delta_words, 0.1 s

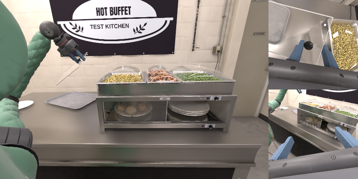R 349 135 67, -51 10 86, 78 -37 51, 110. L -346 59 796, 43 77 47, 89 -28 -36, 46. Camera 453, -1 32 95, 100 2 0

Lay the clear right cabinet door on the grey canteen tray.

R right 0 tipaway 0 L left 18 down 29 away 43 tipnear 2 tipleft 4 close 10
